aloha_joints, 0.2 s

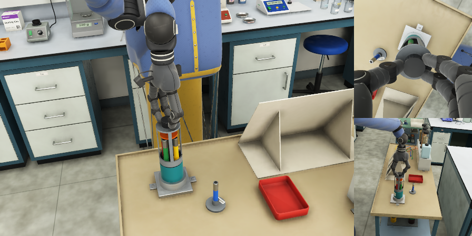R joints 136 30 -131 108 -64 32 -35, 735 -187 1058, 0 0 -100, -96 -29 0, 27, tips 0 -25 176, 15 24 177, -15 24 178. Torso joints 591. Camera 1528 -311 1584, -82 16 -55, 22 97 -6
[2.377, 0.518, -2.283, 1.890, -1.119, 0.560, -0.609, 0.17, 0.000, -0.025, 0.176, 0.015, 0.024, 0.177, -0.015, 0.024, 0.178, 0.591]

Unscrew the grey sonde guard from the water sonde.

[2.410, 0.497, -2.332, 1.898, -1.066, 0.577, -1.026, 0.08, 0.000, 0.004, 0.163, 0.015, 0.002, 0.169, -0.015, 0.001, 0.169, 0.590]
